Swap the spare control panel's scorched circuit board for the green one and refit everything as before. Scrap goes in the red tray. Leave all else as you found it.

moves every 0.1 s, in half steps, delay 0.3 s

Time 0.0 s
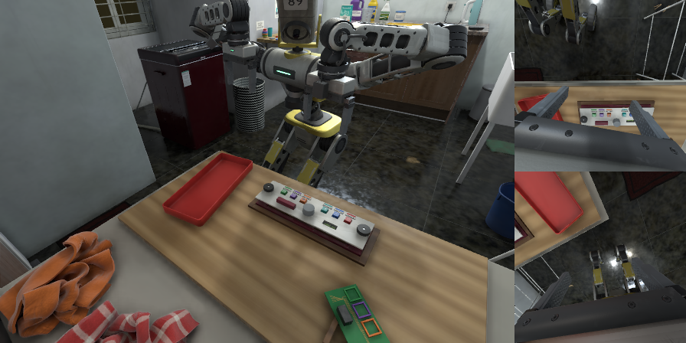C536 R485567459500600500436500577110e448525521 L543577406500600500564500423110e613533418

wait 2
R504502500499502497500
R513502499500506491500
R523504497500510485500
R530504496500516480500e497502501
R539504496500520476500e497502503
R548500495501524470500e494506504
R555498494504528462500e490510502
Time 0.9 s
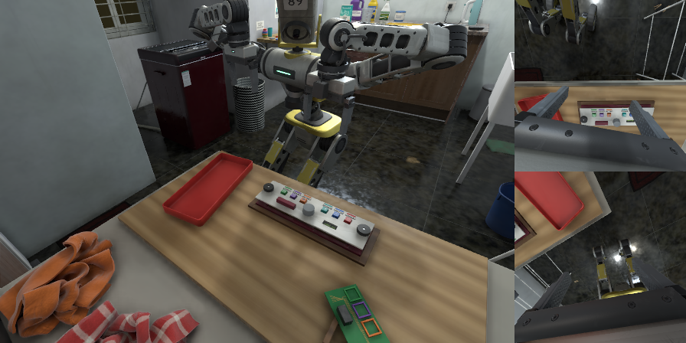C536 R488568459508600500441505580110e448527520 L543577406500600500564500423110e613533418

R562492495508534458500e490512502
R567484493512540453500e488514501
R570474490518546446500e488516503
R570464486522550442500e488516503
R568454480530554439500e488518503
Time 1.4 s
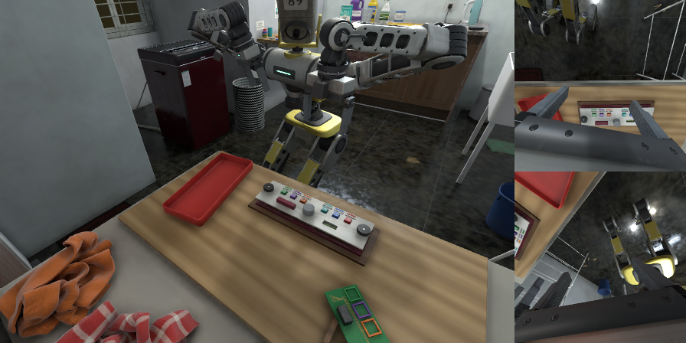C536 R502567458539592497468516593110e446528521 L543577406500600500564500423110e613533418

R562440475538556434500e485518504
R553430469545558428500e485518504
R540424461553560427500e484520506
R523420453562560425500e486520507
R507418446570558422500e488516508
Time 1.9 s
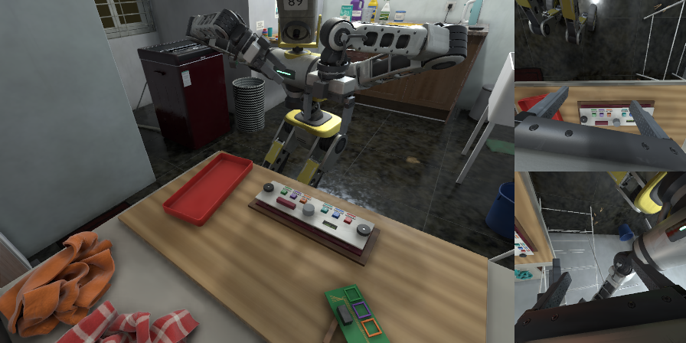C536 R520555453579560489520491598110e443532522 L543577405500600500564500423110e613533418

R489424438576556418500
R474432431580554415500
R458444428584552415500
R446458430585548413500
R437474430586546411500
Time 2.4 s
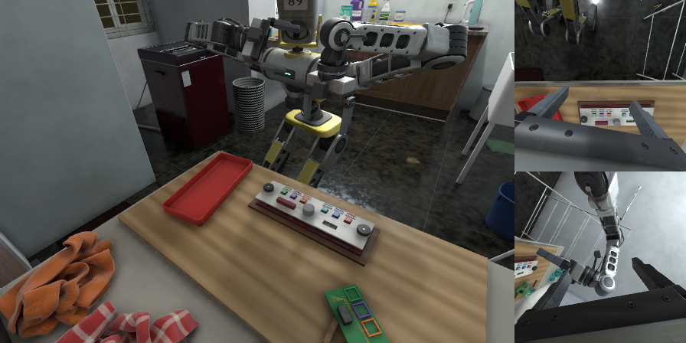C536 R523534439592511462531419550110e440536523 L543577406500600500564500423110e613533418

R429492433585544409500
R424508440583542408500
R420526449582542405500
R420542458580544405500e495504506
R424558470576546405500e498502505
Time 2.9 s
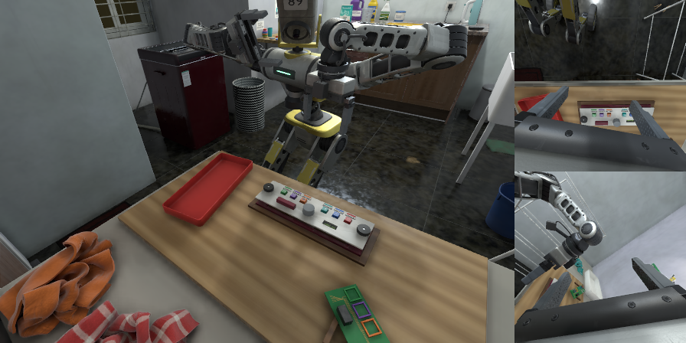C536 R507527420565491425459412475110e438538525 L543577406500600500564500423110e613533418

R427570482572548408500e498500505
R432580496570550409500e499496506
R439590510568552412500e499496506
R447594525566554418500e499496506
R455594537563556423500e499496506
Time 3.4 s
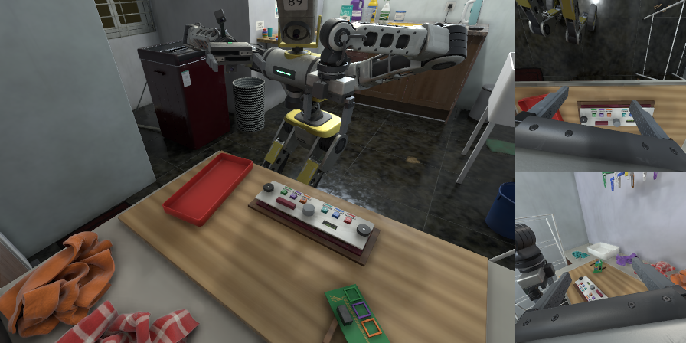C536 R487541412528513405404502473110e437539527 L543577406500600500564500423110e613533418

R464592550561560429500e499496506
R473590560557562436500e498498504
R480584570554560443500e498498505
R484576574551560450500
R491566579550558457500
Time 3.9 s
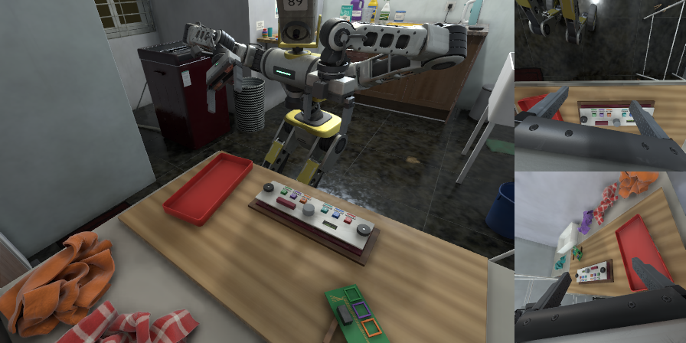C536 R475566421505557418434564540110e436538529 L543577406500600500564500423110e613533418

R496556582549556465500
R498548582546554470500
R501538580542550475500e499502502
R504530574539544480500e497504501
R504524570537540486500e500502500
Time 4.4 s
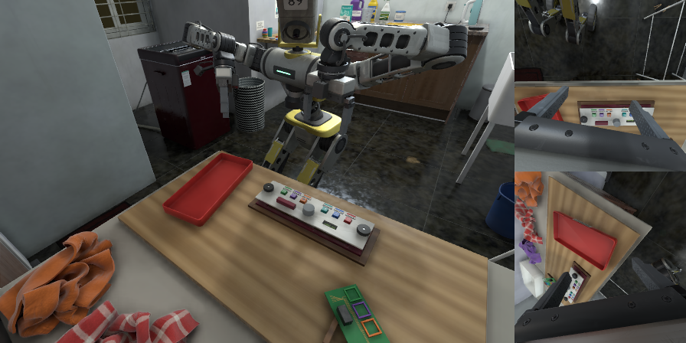C536 R472584442498588452496548588110e436537530 L543577406500600500564500423110e613533418

R504518563533536491500e502498501
R503512556527530493500e501496503
R503508547524526495500e499498502
R502506540521522498500e498504499
R503504532516516498500e500502500
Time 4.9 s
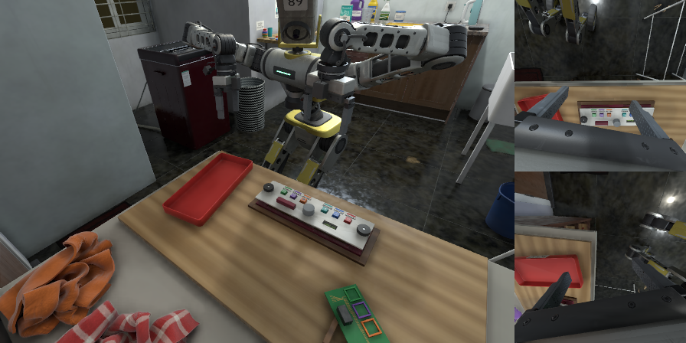C536 R472591460499599484536515592110e436538531 L543577406500600500564500423110e613533418

R503500523512510499500e500498500
R501500513507506499500
hold
hold
hold
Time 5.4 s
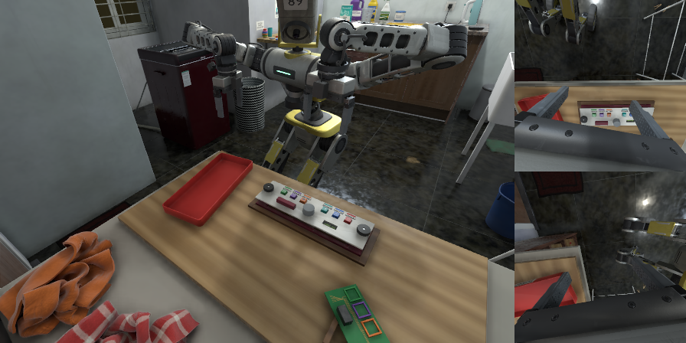C536 R473591469500600499551501586110e436537532 L543577406500600500564500423110e613533418

hold
L500500500500502500500
L503502499501504503500
L504504495503508503500e508510501
L508506493503514503500
L508506493504520506500e513520499
L509508491505524509500e516526498
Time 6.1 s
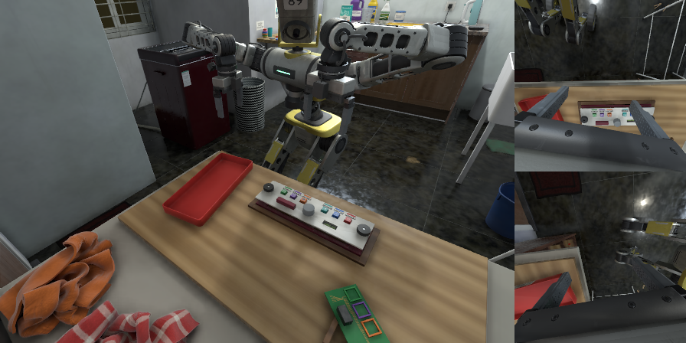C536 R473592470500600500551500586110e435537531 L543577405499600500563501422110e614534418

L507512490504528511500e516528498
L507516490504532511500e517534497
L504518491505538513500e516542494
L501520492504544515500e512544492
L496522494503550517500e509546491
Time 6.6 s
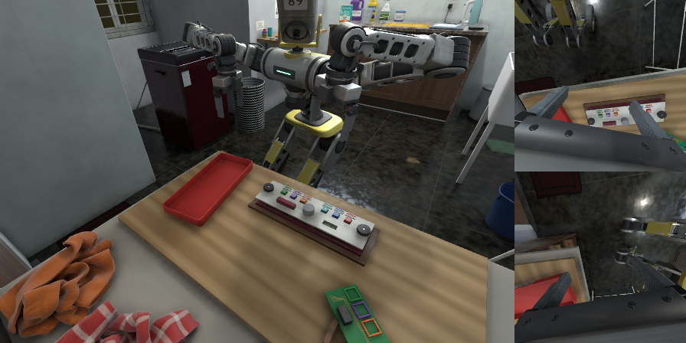C536 R473592469500600500551500586110e435537532 L545579403493600505547507412110e617540418

L491524496503554519500
L485528500502560521500
L479528502499566522500e491552481
L472526505496570523500e483554475
R500500500 L464526508494574524500e476550471
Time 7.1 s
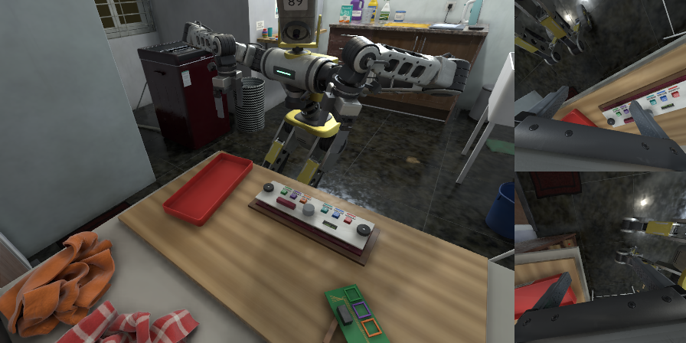C536 R473592470500600500551500586110e436538532 L545585401482597514505515401110e620552415

L459524512492578523500e468544473
L454520514489580524500e461540469
L451518517487582525500e453538468
Re502500501 L448514518485586524500e451520472
L447510520481586522500e448508470
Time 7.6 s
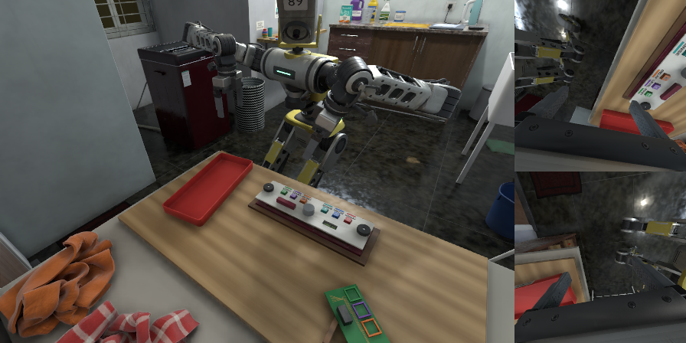C536 R473591470500600500551500586110e436537532 L537592403475594525441506420110e615565409

L444504523479592523500e441498469
L447502525478590521500e438490472
L455500522477584516500e443486476
L459498519476582513500e444482479
Re500500500 L460498515477578512500e446474484
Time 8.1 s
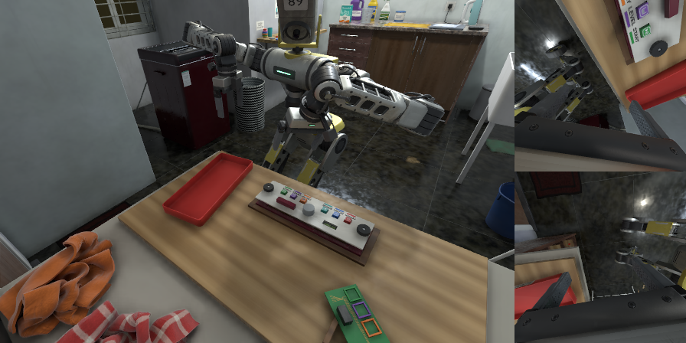C536 R473592470500600500551500586110e436537532 L523595408478593530403482486110e601570401

L465496515478574510500e452468489
L471494511478570505500e458466492
L474492508477564503500e459464495
L478492505479558502500e461464498
L483492503480552500500e469462501
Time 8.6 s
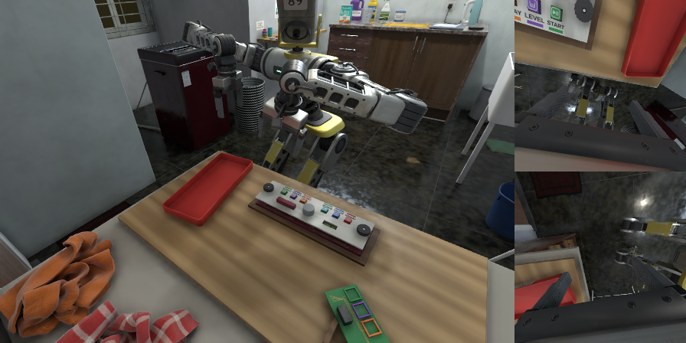C536 R473592470500600500551500586110e436537532 L512595413488596523423476559110e587565396

L487494499483546499500e477466503
L490492498486540498500e479470504
L491492496486532496500e479474504
L493494497488526497500e483480503
L496496498493520497500e489482504
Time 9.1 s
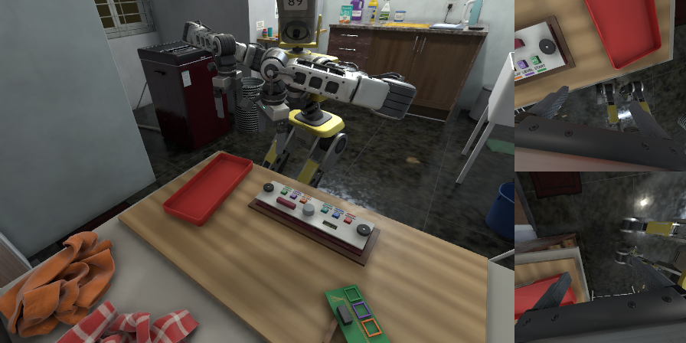C536 R473592470500600500551500586110e436537532 L506593414496600509464490593110e577555396

L498498499496512498500
hold
hold
L500500500500500500500
B500500504
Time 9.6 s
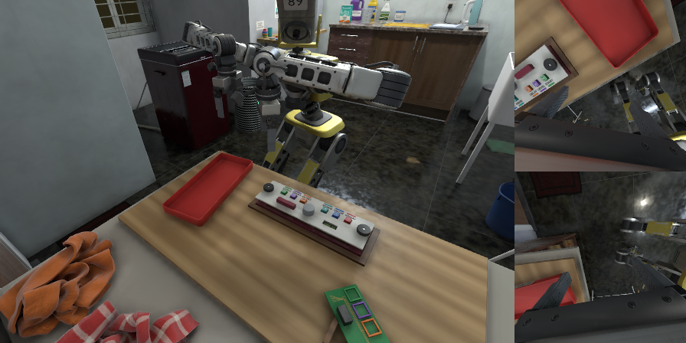C536 R473592470500600500551500586110e436537532 L505592413500600501485499599110e574550397

B501500512
B501500522
B501500532
B502500541
L503500499 B502500549
R501500498 B502500556
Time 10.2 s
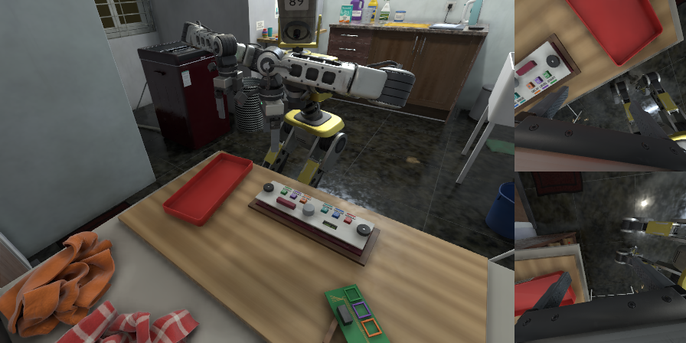C536 R474592467500600500548500588110e435537528 L508592412500600500483500598110e578550397

B503500563
B503500569
L500500500 B503500574
B503501578
B504501581
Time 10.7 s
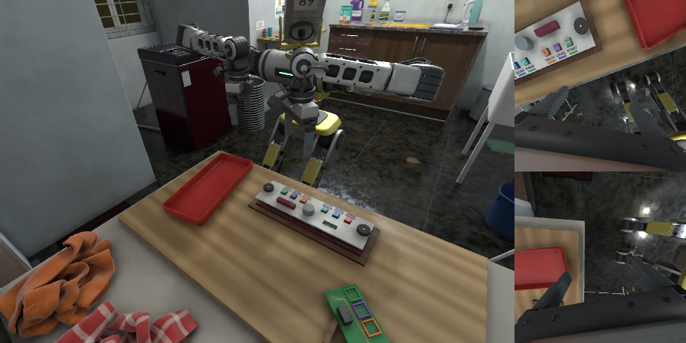C536 R485591454500600500531500595110e435537506 L528591406500600500464500593110e599550405

B504500583
B504500583
B503500582
B503500580
B503500577
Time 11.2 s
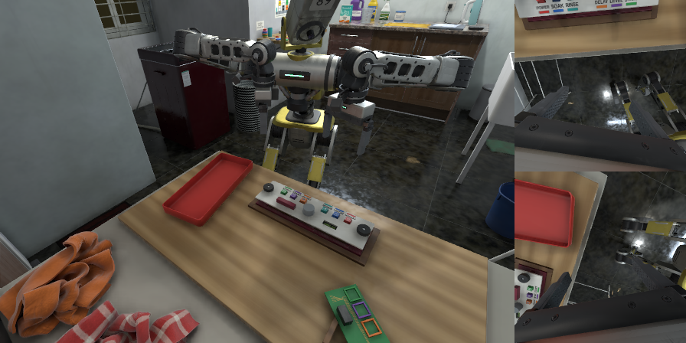C536 R505592438500600500502500600110e442537473 L561592405500600500439499579110e629550424

B503500573
B503500567
B503500561
B503501554
B502501547
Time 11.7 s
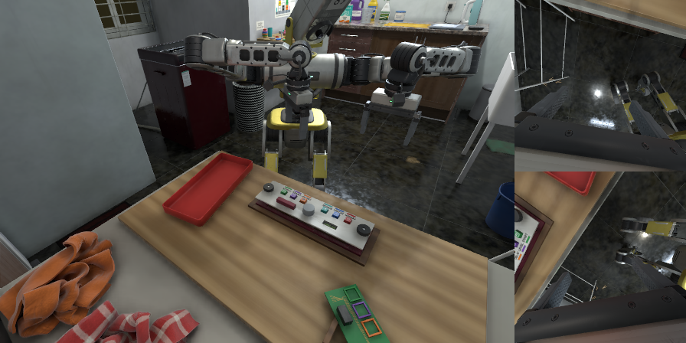C536 R529592429500600500473500596110e459537445 L592592413499600500419500558110e652550452

B502500539
L498500499 B501500529
B501500519
B500500510
R497500501 L498500499 B504500503
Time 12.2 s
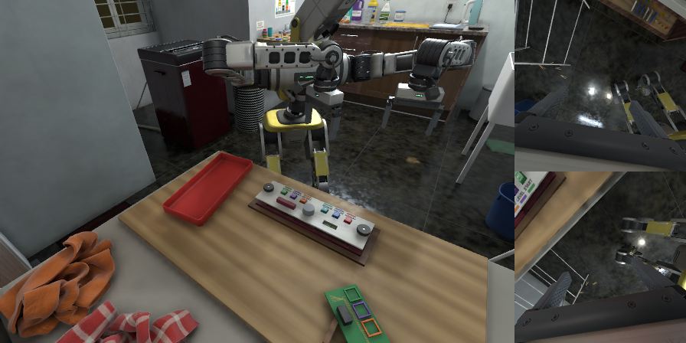C536 R547591427500600500455500589110e474537428 L611592423499600500409499541110e662550473

B514500500
B529500500
B543500500
B553500500
B559500500
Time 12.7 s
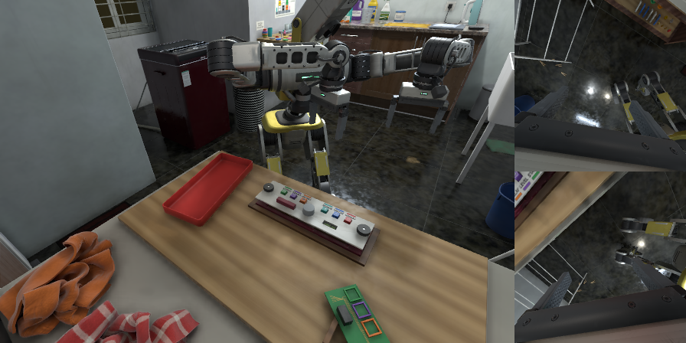C536 R550591425500600500452500587110e477537424 L614591424500600500407500538110e664550474

B561500500
B560500500
B555500501
R500500500 B547500501
B535500500
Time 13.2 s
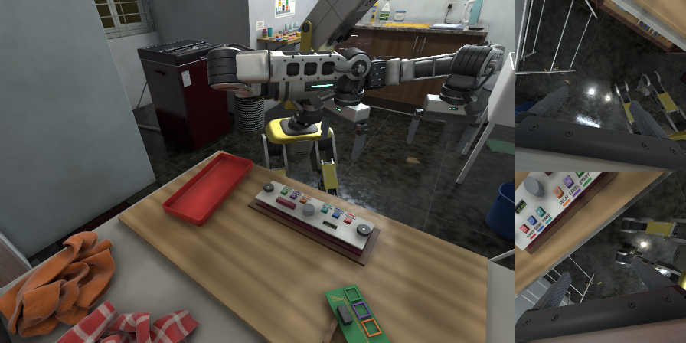C536 R554591397500600500452500587110e482537396 L619592396500600500407500538110e668550447

B521500500
B507500498
B500500491
B500500479
B502500465
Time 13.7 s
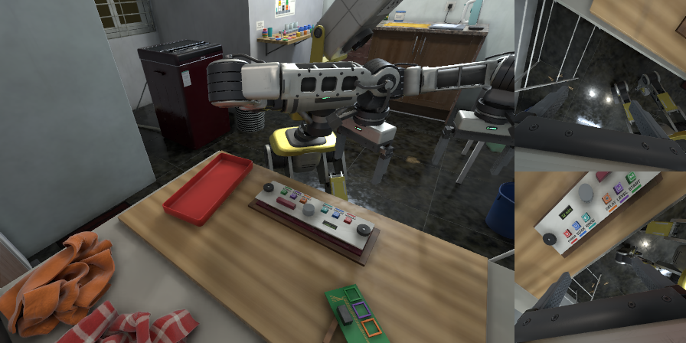C536 R558592374500600500451500587110e486537374 L623592373500600500407499538110e672550425

L499500497 B504500452
R497500501 B505500442
L498500499 B506499434
R498500499500502500500 B506499428
L498500499 B506500424
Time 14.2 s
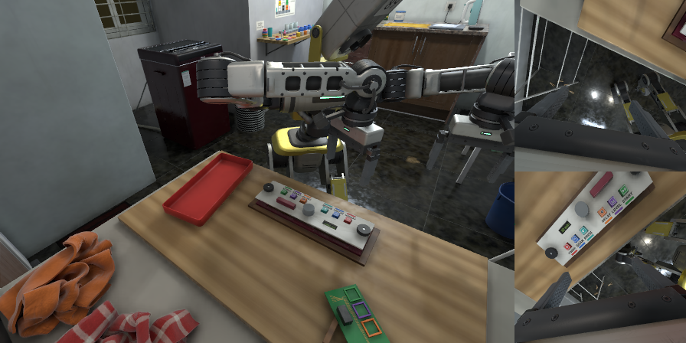C536 R550592374500600500460500592110e478537380 L614592367500600500411500546110e668550413

L498500499500502500500 B506500424
L500500500 B505500425
B505499429
B505500436
B504500445
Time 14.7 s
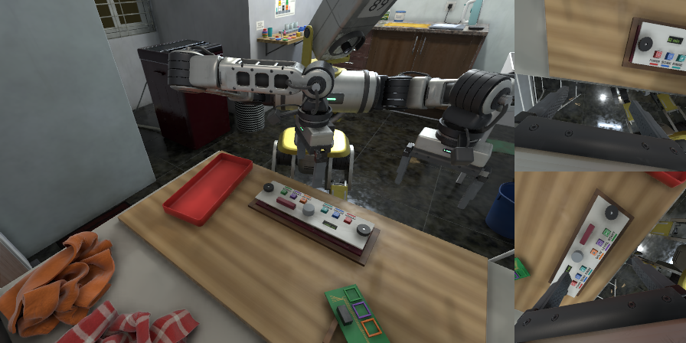C536 R526592374500600500487500599110e458537399 L586592350500600500427500569110e650550380

B503500456
L502500501 B502500468
B502500482
R503500499 L503500499
R503500499 L503500499500498500500
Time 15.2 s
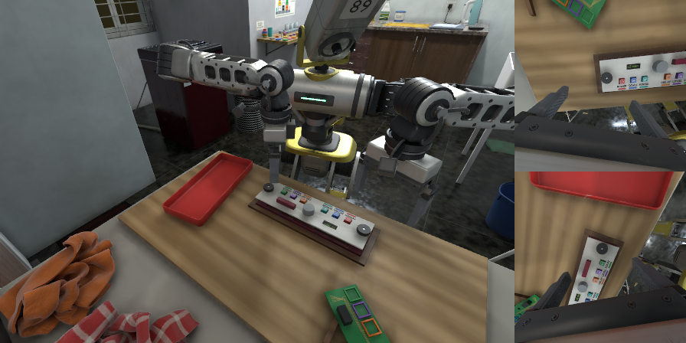C536 R507592380500600500509500600110e447537419 L560592343500600500445500583110e630550358

L502500501
R500500500500498500500
hold
hold
R500506500500500500489 L500506500500502500489
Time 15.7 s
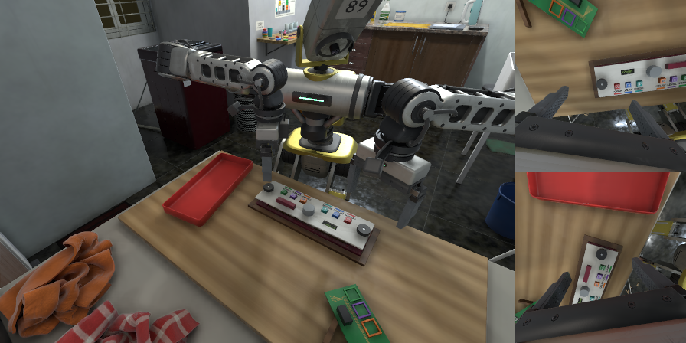C536 R505592381500600500512500599110e446537422 L557592342500600500446500584110e627550355

R499514502500502500463 L499514502500504500463
R498524504 L499524502500508500500
R498532504500504500472 L497532503500512500468
R497540503 L497540503500514500500
R497544503500504500494 L497546503500514500494
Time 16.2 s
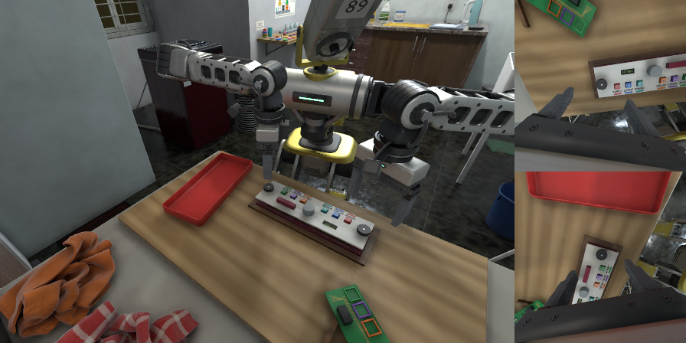C536 R505593381500600500512500599073e445538422 L557593342500600500448500585077e627550355

R498542504 L499542502
R500536500500502500500 L500536500500504500500
R500522500 L500522500
hold
hold
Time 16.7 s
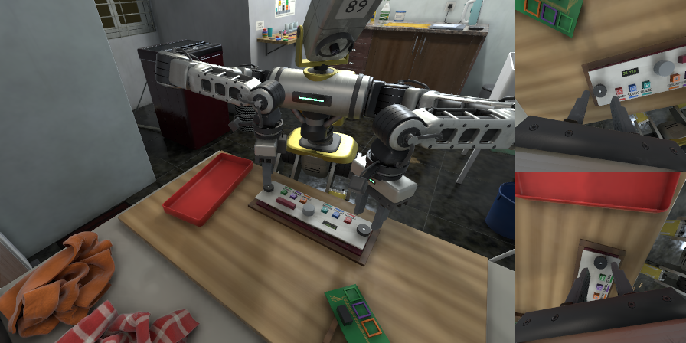C536 R504603382500600500515500599039e444542421 L556603343500600500457500590039e627555354

hold
R500512500500508500500 L500510500500508500500
R502524501500518500500 L502522501500518500500
R502530501500522500500 L502530501500522500500
R502528501500520500500 L500528500500520500500
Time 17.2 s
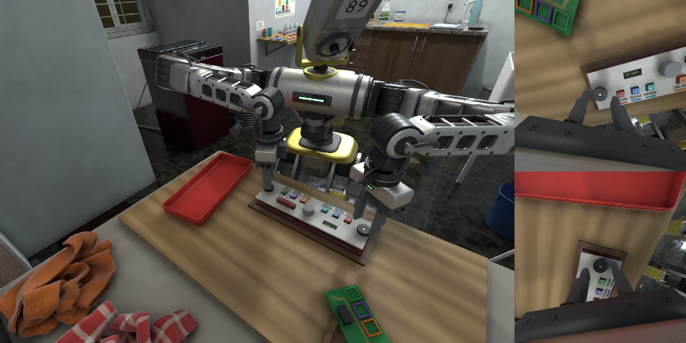C536 R504606382500600500516500599039e444544420 L556606343500600500458500591039e627556354

R502518501500512500500 L499516502500512500500
R500506500500500500477 L500506500500500500477
R500500500500474500500 L500500500499474502500e499492502
R500498500500444500500 L500500500500444500500
R500500500500416500500e498506499 L500498500500416500500
